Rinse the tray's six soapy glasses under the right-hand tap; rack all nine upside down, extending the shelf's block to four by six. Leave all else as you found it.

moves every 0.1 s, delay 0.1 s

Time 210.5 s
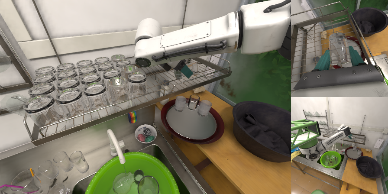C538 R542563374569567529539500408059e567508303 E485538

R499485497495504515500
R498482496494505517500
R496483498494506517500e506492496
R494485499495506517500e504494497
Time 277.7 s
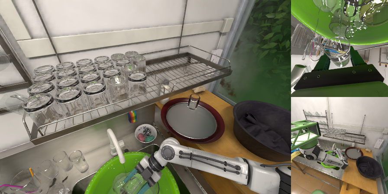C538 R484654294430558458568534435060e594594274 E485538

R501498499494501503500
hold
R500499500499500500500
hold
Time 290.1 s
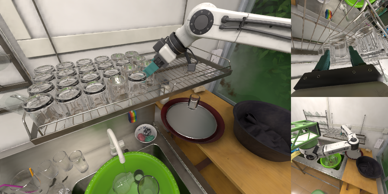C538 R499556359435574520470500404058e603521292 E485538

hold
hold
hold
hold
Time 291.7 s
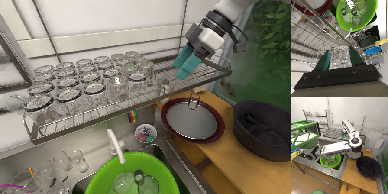C538 R525546338452588503500504400058e616510279 E485538

R530518468501484488500e514500485
R524531472502485490500e515509487
R517543476503486493500e515518490
R507551483503489497500e513526494
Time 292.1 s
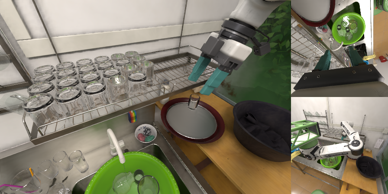C538 R538553325467594497522504403058e622510273 E485538

R500554489504492500500e510530497
R494555493504494502500e508535499
R492555496504495503500e506537500
R491555497504496504500e504539500
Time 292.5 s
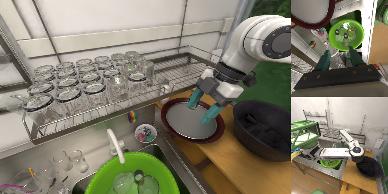C538 R539576320469595498535509407058e627523271 E485538

R491555497504496504500e503539499
R489554498505496504500
R486554500505496504500
R482550504506496504500
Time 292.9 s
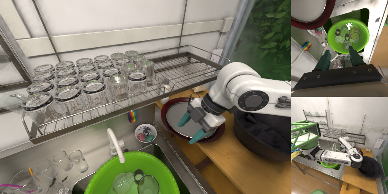C538 R535599319464593501540516410058e628539271 E485538

R478551507506497503500e488539505
R473547511506497503500e483537508
R469544514507498504500e478538510
R465540518507499504500
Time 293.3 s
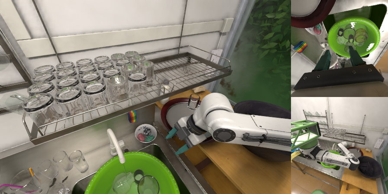C538 R525621322459591506544526414058e622557273 E485538

R462536521507500504500
R459532523507500504500
R457529524508500504500
R457527526508500504500
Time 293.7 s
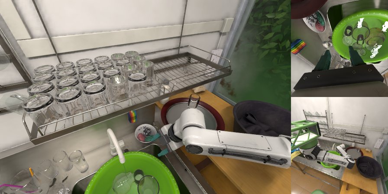C538 R510637330453587514544536418058e610572278 E485538

R457528526507501503500
R457528526507501503500
R457527525508501504500
R458526526508501504500
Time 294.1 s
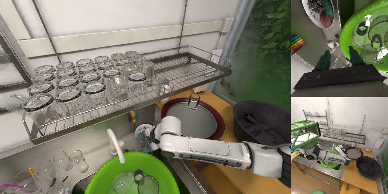C538 R491649340449583522542547422058e593584283 E485538

R459526525507501504500
R465522522506501503500
R473517517505501503500
R485508511
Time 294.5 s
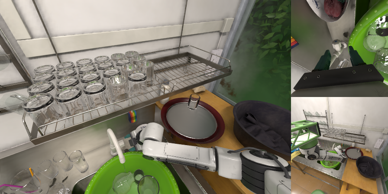C538 R474660349445578530539556427058e575592285 E485538

R495502506
hold
R501499501
hold
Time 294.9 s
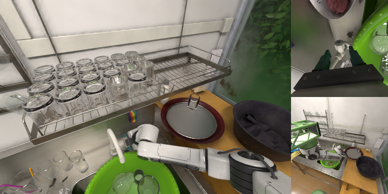C538 R470663352444576533538558428058e570594285 E485538

hold
hold
R500499500
hold
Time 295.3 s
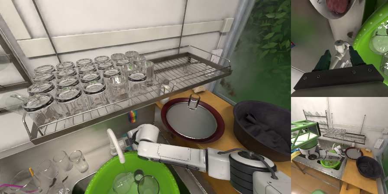C538 R470663352444576533538558428058e570594285 E485538

hold
hold
R494508504
R487517507
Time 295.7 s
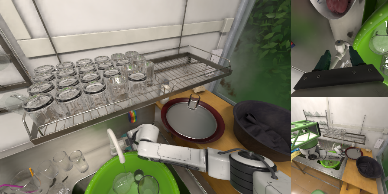C538 R470662352444576533538558428058e570594285 E485538

R483522508
R484521509
R485520509
R487518507
